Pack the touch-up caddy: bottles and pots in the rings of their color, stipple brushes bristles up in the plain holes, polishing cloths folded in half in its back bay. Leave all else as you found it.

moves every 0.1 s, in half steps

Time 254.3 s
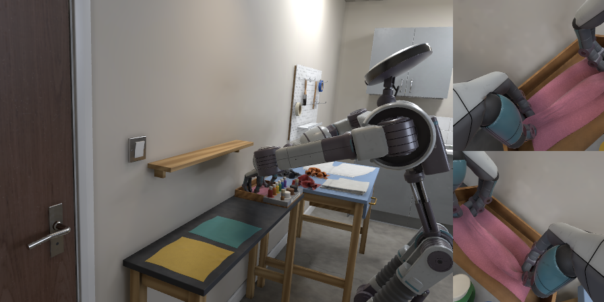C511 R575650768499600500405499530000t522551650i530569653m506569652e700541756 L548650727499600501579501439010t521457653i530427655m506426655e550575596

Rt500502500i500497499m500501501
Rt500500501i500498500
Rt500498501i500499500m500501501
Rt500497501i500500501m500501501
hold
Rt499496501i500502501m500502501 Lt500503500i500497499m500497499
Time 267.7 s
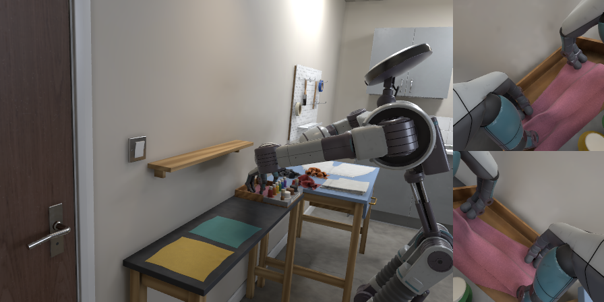C511 R574651769499600500405499530047t521524653i530591654m506591655e699541756 L554648727505600496579493439032t521468653i529416654m506416654e551573599

L500520500
L497512500
L494506502
L492502503
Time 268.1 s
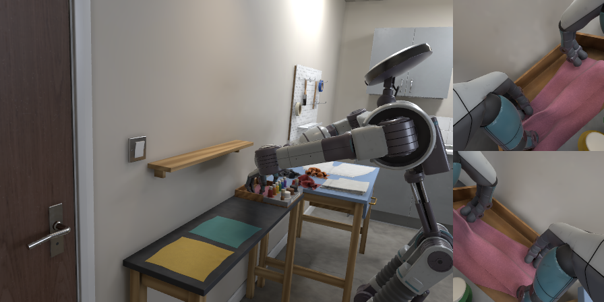C511 R574650769499600500405499530047t521524653i530591654m506591655e699541756 L554650727505600496579493439031t521468653i529416654m506417654e552575599

L491502504
L489502505
L486502508i501500501m500499500
L483502507
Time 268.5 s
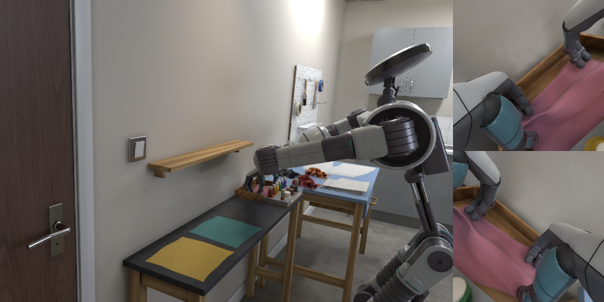C511 R574651769499600500405499530047t521524653i530591654m506591655e699541756 L551650728505600496579493439031t521468653i530417654m506417654e552575600

L480502510m500498501
L478502511
L477502512i500498501e503492508
L478502511i500497500
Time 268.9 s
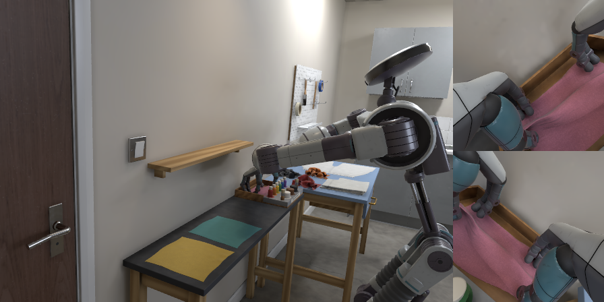C511 R574651769499600500405499530047t522524653i530591654m506591655e699541756 L547650730505600496579493439031t521468653i530417655m506416655e553574602

L486502508
hold
Li499498500
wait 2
L500498497
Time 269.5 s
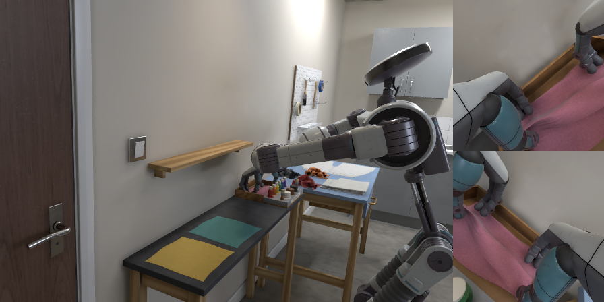C511 R574651769499600500405499530047t522525653i530591654m506591655e699541756 L546650731505600496579493439032t521468653i529415654m506416655e553574602

L504494495i500499501m500498500
L505494494i500500501
L508498497i500501500m500500499
L508500497m500501500
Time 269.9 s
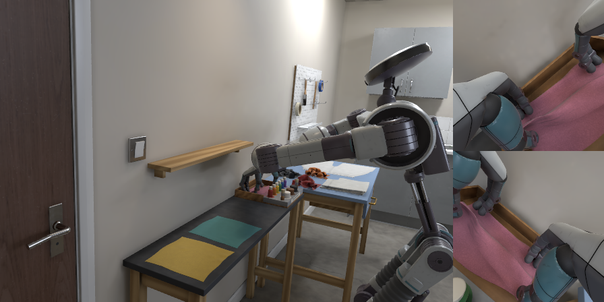C511 R574651769499600500405499530047t522525653i530591654m506591655e699541756 L547649730505600496579493439033t521468653i529415655m506414654e552574601

L509500496
L508500494
L510500493
L511500495
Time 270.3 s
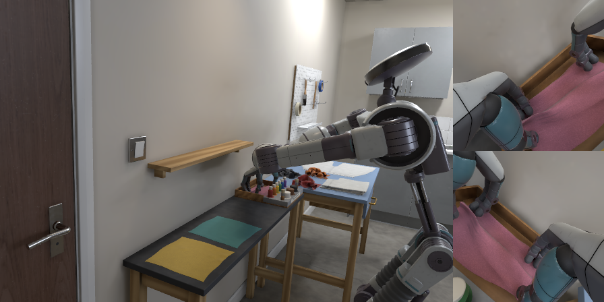C511 R574651769499600500405499530047t522525653i530591654m506591655e699541756 L548649729505600496579493439033t521468653i529415655m506415655e552574600

L511500495
L510500493
L511500492
L513500494
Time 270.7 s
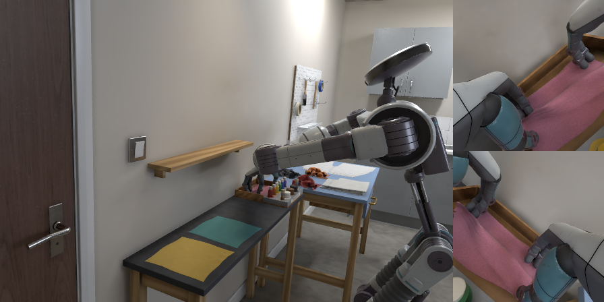C511 R574651769499600500405499530047t522525653i530591654m506591655e699541756 L551649727505600496579493439033t521468653i529415655m506415655e552574599

L511500495
L508500497
hold
hold
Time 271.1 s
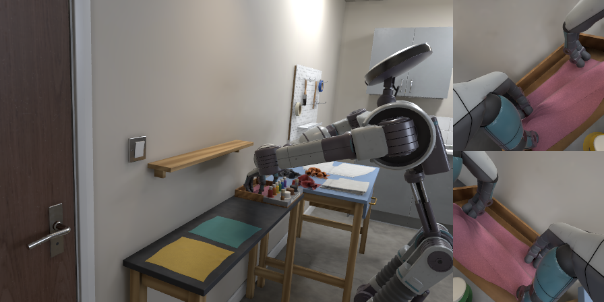C511 R574651769499600500405499530047t522525653i530591654m506591655e699541756 L552649726505600496579493439033t521468653i529415655m506415655e551575599

hold
L497496500t501497500i500504500m500504500
L494494499t501495500i500506500m500505500
L492494499m500505500e494490499
L493494500t500496500i501506500m500505500e496490498
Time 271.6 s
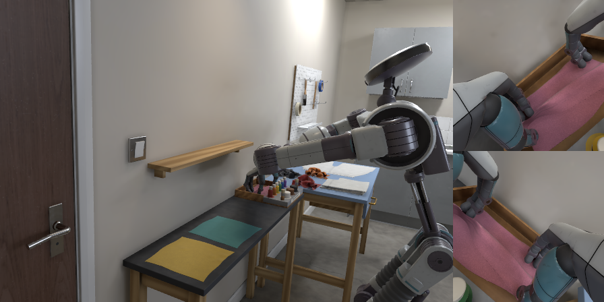C511 R574651769499600500405499530047t522525653i530591654m506591655e699541756 L552648726505600496579493439024t522464653i529420655m506420655e551574599

L491496501t500496500i501506500m500505500e498494497
L493498500i500506500m500505500e499498498
L492500499t500496500i500506500m500506500e498498497
L493498500t500496500i500506500m500506500
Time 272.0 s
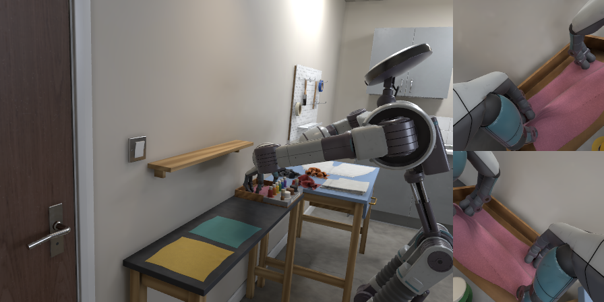C511 R574651769499600500405500530047t522525653i530591654m506591655e699541756 L550648726505600496579493439013t522460653i530427655m506426655e550573598

L493498500t500496500i500506500m500506500
L496500501t500496500i500506500m500506500
Lt500496500i500507500m500506500
Lt499496500i500507499m500506500
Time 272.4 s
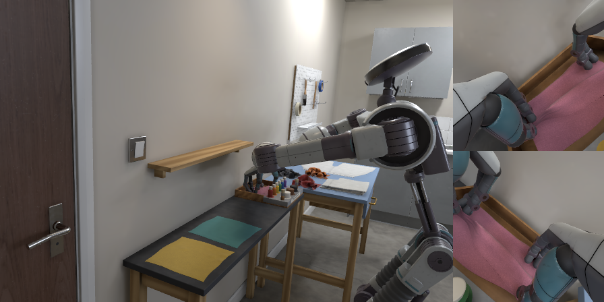C511 R574651769499600500405499530047t522525653i530591654m506591655e699541756 L549647726505600496579493439001t522456653i530434655m506433655e550573598

Lt499496500m500506500
Lt500495500
Lt500493500
Lt500496499m500501499
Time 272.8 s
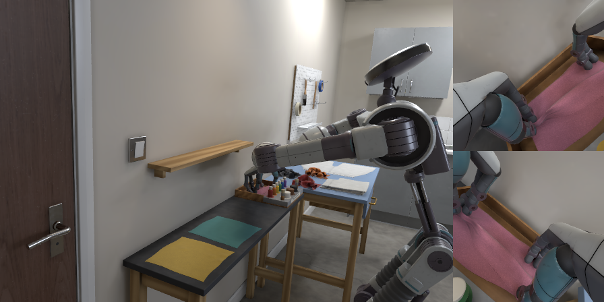C511 R574651769499600500405499530047t522525653i530591655m506591655e699541756 L549647726505600496579493439000t521454654i530436655m506439655e550573598

Lt501486495i499511496m500504497
Lt503475491i498518493m501508496
L503492498t504467486i498523489m501510494
L506484498499500498500i499523490m501510495
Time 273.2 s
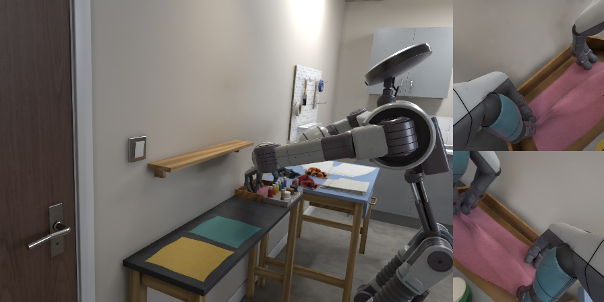C511 R574651769499600500405500530047t522525653i530591654m506591655e699541756 L549646726505600495579493439000t521453654i529436655m506440654e550573598

L509482496
L511488495499500498500
L513494494498500497500
L513496494
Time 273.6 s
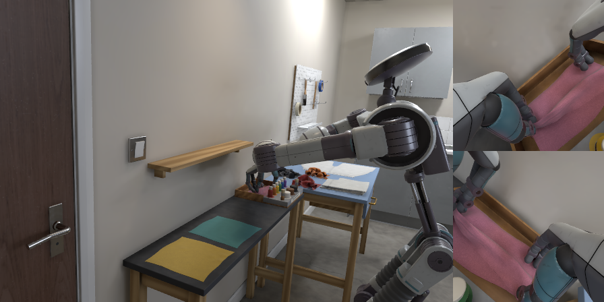C511 R574651769499600500405499530047t522525653i530591654m506591655e699541756 L552644725507600494579491439000t520453654i529437655m505441654e550572598

L519500492498500497500
L522502489497500495500
L521500488497500495500
L519500489498500497500e498496497
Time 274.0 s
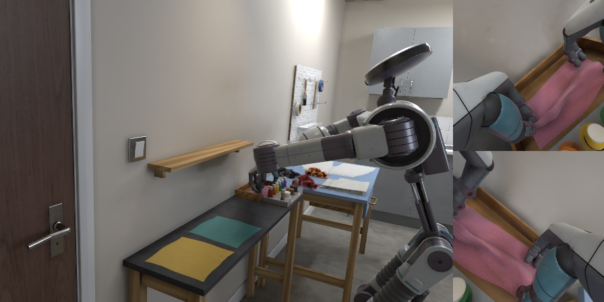C511 R574651769499600500405499530047t522525653i530591654m506591655e699541756 L556644723510599493579488439000t520453654i529437655m505441654e549572597

L519502492498500497500
L517502493
L514506492
L510508493
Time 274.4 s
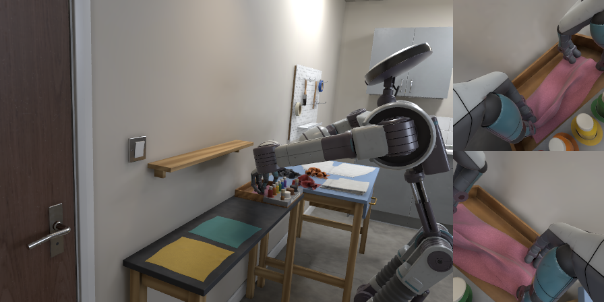C511 R574651769499600500405499530047t522525653i530591654m506591655e699541756 L559645721511599492578486440000t520453654i529437655m505441654e549572596

hold
hold
hold
R500494500t500502500i500497500m500497500 L497496502501500502500
R500490500t500504500i500495500m500495500 L492494506502500503500
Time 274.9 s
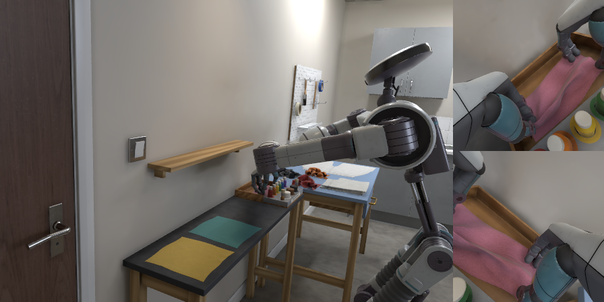C511 R574650769499600500405500530046t522525653i530591654m506591655e699541756 L559645721511599492578487439000t520453654i529437655m505441654e549573596

R500490500499500498500m500495500 L489492505502500503500
Rt500504500i500495500m500495500 L489492505502500503500
Rt500503500i500495500m500495500 L489494505503500505500
Rt500503500i500495500m500495500 L491496504503500505500
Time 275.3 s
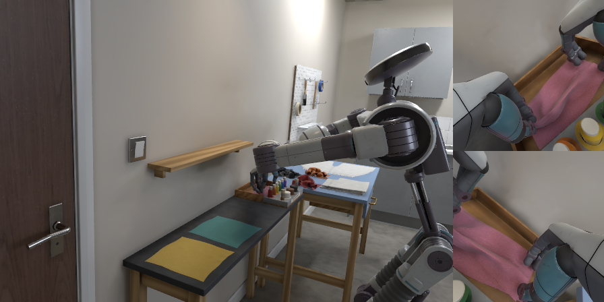C511 R574649769500600499405500530035t522529653i530584655m506584655e699540756 L557644722508600494579490439000t520453654i529437655m505441654e549572596

Rt500503500i500495500m500495500 L491498504502500503500
Rt500504500i500495500m500495500 L491496504502500503500
R498500501i500495500m500495500 L492498506503500505500
Rt499504500i500495500m500495500 L493500505503500505500
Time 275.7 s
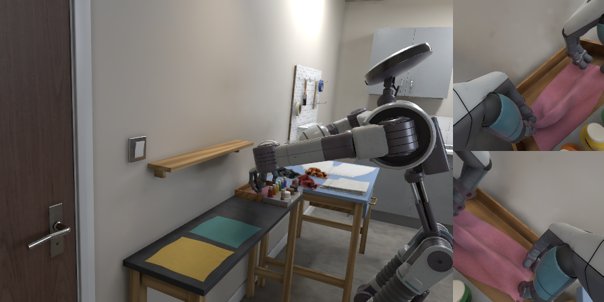C511 R574649769500600499405500530025t522533653i530578655m506578655e699540756 L555643723505600496579493439000t520453654i529437655m505441654e549572596

Rt499504500i500495500m500495500 L492500503503500505500
Rt500504500i500495500m500495500 L492500503
Rt500504500i500495500m500495500 L494500502502500503500
Rt500504500i500495500m500495500 L495500503505500504500e497496500
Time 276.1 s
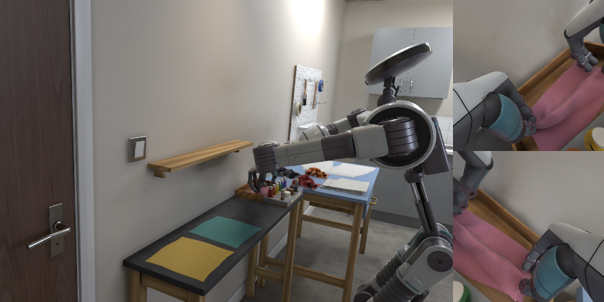C511 R574649769500600499405500530014t521538653i530572655m506572655e699540756 L553643724503600498579497439000t520453654i529437655m505441654e549572596

Rt500504500i500495500m500495500 L494500502503500505500
Rt500504500i500494500m500495500 L494500502502500503500
Rt500505500i500494500m500495500 L497500502
Rt500505500i500494499m500494499
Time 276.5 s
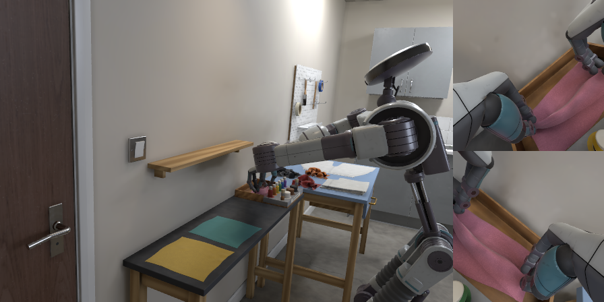C511 R574649769500600499405500530003t522542653i530566655m506566655e699540756 L552643724500600500579500439000t520453654i529437655m505441654e548572595

Rt500505500i500495499m500494500
Rt500505500 L500500500501500502500
Rt500505500
Rt500506500
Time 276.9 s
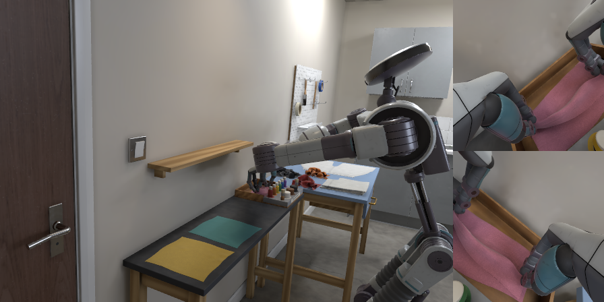C511 R574649769500600499405500530000t521547654i530562655m506560655e699540756 L552643725500600500579500439000t520453654i529437655m505441654e548572595

Rt500506500
Rt500506500
Rt500507498i499496499m500498499
Rt502519493i499488495m500495496
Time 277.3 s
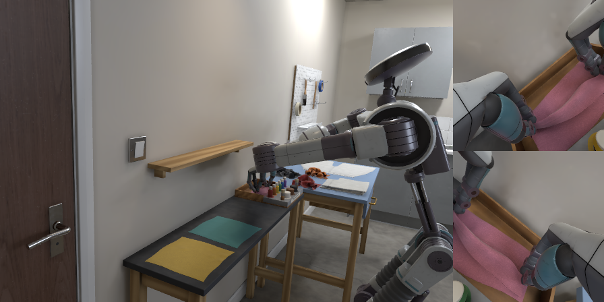C511 R574649769500600499405500530000t521550654i530563655m506561655e699540756 L552643725500600500579500439000t520453654i529437655m505441654e548572595

Rt504528488i498480492m501491495
Rt505531486i498479490m501491494
Rm501491495
Ri496480491
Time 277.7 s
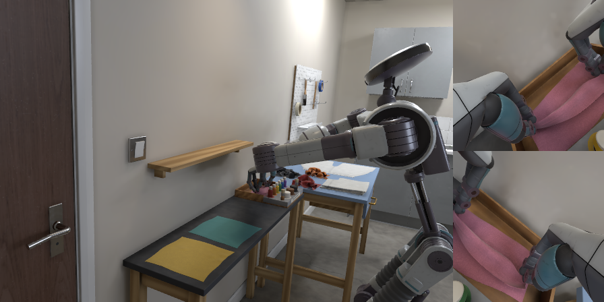C511 R574649769500600499405500530000t520553653i532561655m506559654e699540756 L552643725500600500579500439000t520453654i529437655m505441654e548572595

hold
Rt505528487
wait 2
R500496500501500502500 L500496500501500502500
R500490500502500503500 L500494500502500503500
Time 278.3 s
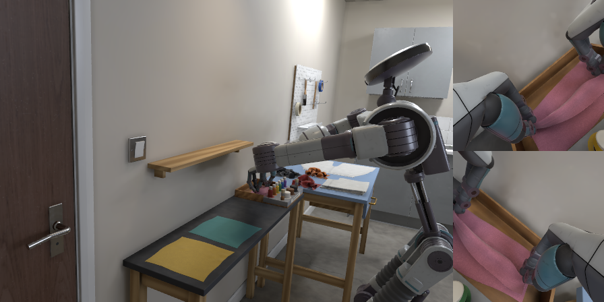C511 R574649769500600500405500530000t519552653i531561654m506559654e699540756 L552643725499600501579501439000t520453654i529437655m505441654e548572595

R502480499502500506500 L500490500503500505500
R502474499501500509500 L502490499505500507500
R502470499503500510500 L502486499506500508500
R503470498504500512500 L502486499507500510500
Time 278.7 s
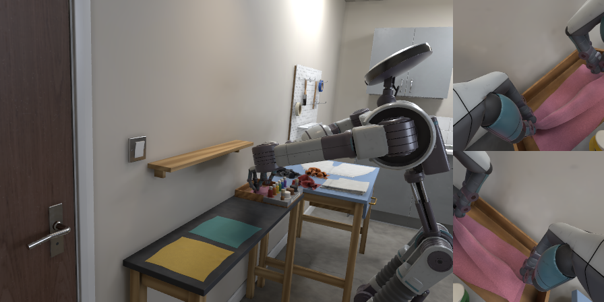C511 R574644769494600501405494530000t519552653i531561654m506559654e704540756 L552641725495600504579506439000t520453654i529437655m505441654e548571594

R502470499504500509500e526494499 L500486500506500508500
R502472499503500508500t502499500i499504500m500505500e519492499 L500490500505500507500
R500478500502500506500 L499490498503500505500
R502488499501500504500i499503500m500504501 L499494498503500505500
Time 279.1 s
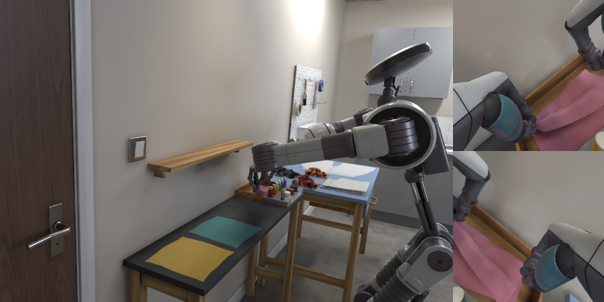C511 R574638769488599504405488530000t519550653i530562655m506562654e709539756 L552638725490599508578513439000t520453654i529437655m505441654e547571593

Rt503506498i500500499m500501500
Rt503508498i500499499m500499500
Rt502505499i500502500m500499500
Rt502503499i500503500m500500501
Rt502502499i501504500
Ri501504501
Ri501504500m500500499
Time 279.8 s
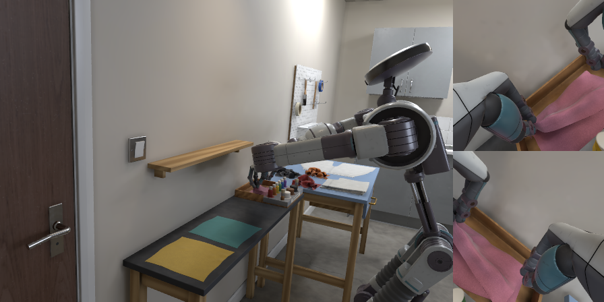C511 R574638769487599504406487530000t518549653i530561654m506564654e709539756 L552638725489599509578514439000t520453654i529437655m505441654e547571593

Rt502503499i500504500
Rt502504499i500504500
Ri500503500
Ri501503500
Ri501503500
Ri501503500
Ri500504500
Ri500504500
Ri500504500
Ri501504500
Ri501504500
Ri501504500
Ri501504500
Rt501503499i500504500
Ri500504500
Ri500504500
Ri501504500m500499500
Ri501504500
Ri501504500
Ri501504500
Ri501504500
Ri500504500
Ri500504500
Ri500504500
Ri501504500
Ri501504500
Ri501504500
Ri500504500
Ri500504500
Ri500504500
Rt501502499i501504500
Ri501504500
Rt501503499i501504500
Ri501504500
R501498502i500504500 L500500500498500497500
R502492503i500504500 L500502497492500489500
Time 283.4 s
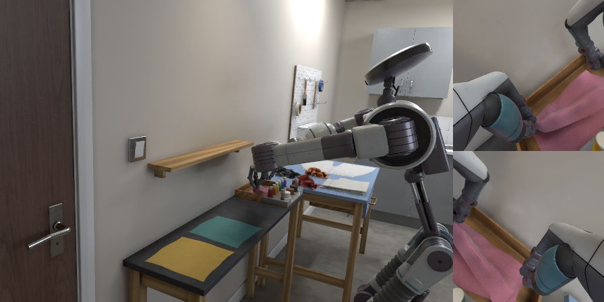C511 R574637769487599504406487530000t518549652i531561654m506563654e710539756 L552638725490599507578512439000t520453654i529437655m505441654e547571593

R502488503i500504500 L502504496487500482500
R502486503i501504500 L502504496486500480500e500490510
R503486505499500498500i501504500 L504506495487500482500
R503484505i501504500 L502506496487500482500
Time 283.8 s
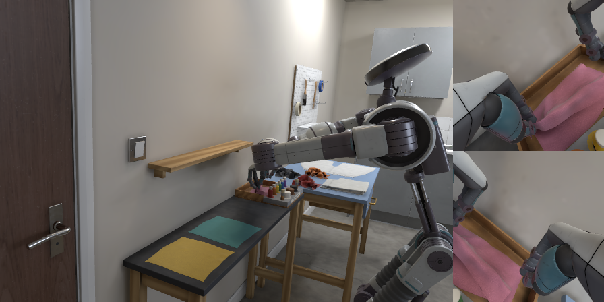C511 R575634770488599503406487530000t518549652i531561654m506563654e711538756 L553639723503600498579496439000t520453654i529437655m505441654e547569595

R502484503i500504500 L505506497487500482500
R504486502500500497500i500504500 L503506498488500484500
R504486502i500504500 L504508495488500484500
R502486503i501504500 L501510494488498484500
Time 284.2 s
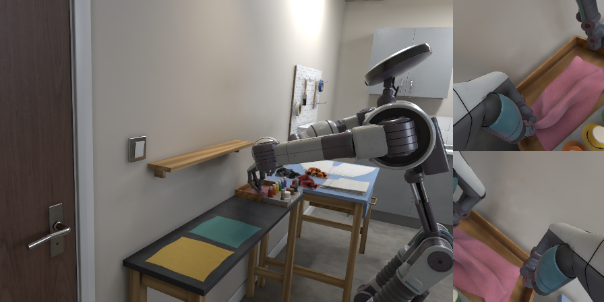C511 R575631770489599504405489530000t518549652i531561654m506563654e712537756 L554640722515598489577481440000t520453654i529437655m505441654e548570597

R502490503499500498500i501504500 L501508494489500488500
R501494502i501504500
Ri501504500 L501500502499500498500
R500500500i500504500
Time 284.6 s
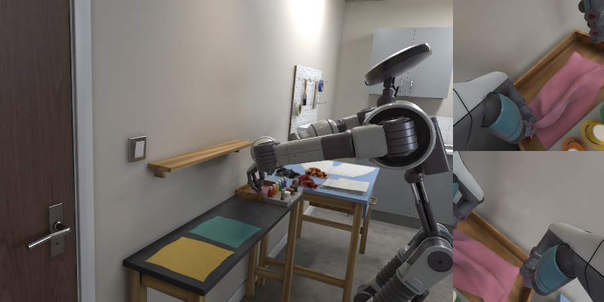C511 R576630771490599503405489530000t518549652i531561654m506563654e713537755 L555641721519597485577476441000t520453654i529437655m505441654e549570598

Ri500504500
Ri500504500
R499502498t502502499i502509502m500501500
R499506496t501494501i502513502m500508501
R500514490499498498500t501484500i501521501m500519502
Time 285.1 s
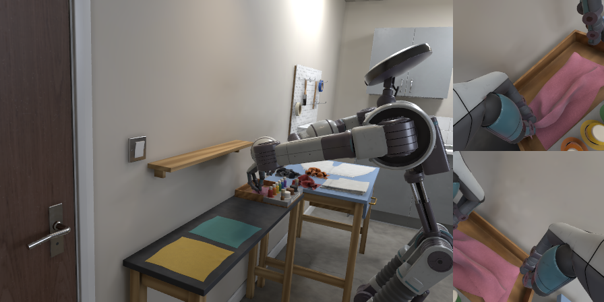C511 R576631770490599503405489530000t519547653i532566656m506568655e712537755 L555641721519597485577476441000t520453654i529437655m505441654e549570598

R500522486499498496500t501481500i500522500m500515499
R500530483498498494500t501486500i499517499m500513499e484498502
R499534478498498494500i499508498e477498502
R499534478498496494500t501498500
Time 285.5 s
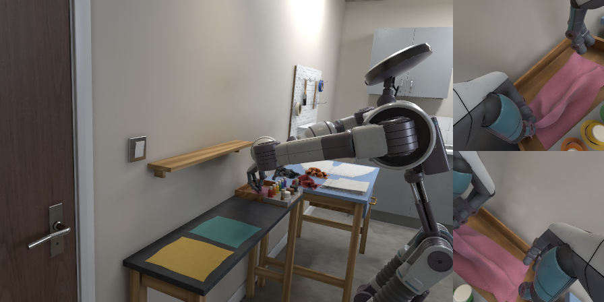C511 R576637766494600502404493529034t520530653i531586655m506584654e709537756 L555641721519597485577476441000t520453654i529437655m505441654e549570598

R500536480498496494500t501500500i499499499
R501534484
R499532488499500498500
R500530493499500498500
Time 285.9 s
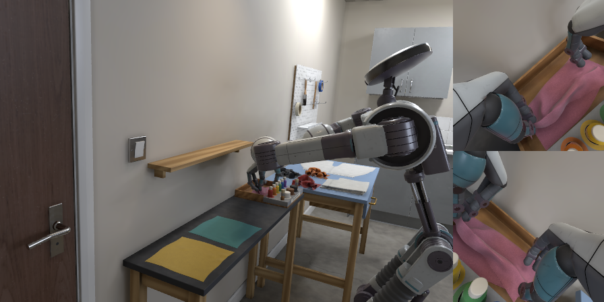C511 R576644763496600501404496527034t521530653i530585655m506584654e706539756 L555641721519597485577476441000t520453654i529437655m505441654e550570598

R499528496t501501500i500499500
R500524497
R500522497
R500516500
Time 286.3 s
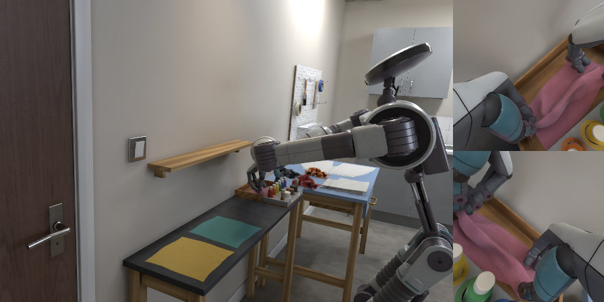C511 R576649762497600501404497527033t522531653i530584655m506584654e704541756 L555641721519597485577476441000t520453654i529437655m505441654e550570598

R500514500
R500510500
hold
Rt500499500
Rt500503500i500497500m500499500
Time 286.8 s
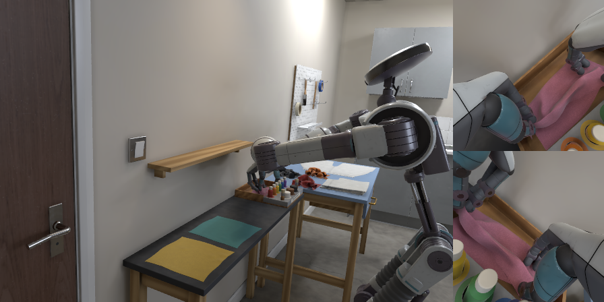C511 R576651762497600501404497527033t522531653i530584655m506584654e703542756 L555641721519597485577476441000t520453654i529437655m505441654e550570598

Rt500508499i499494499m500498500
Rt501515497i499490498m500495499
Rt502523493i499485495m501491497
Rt502523492i500485495m501490497
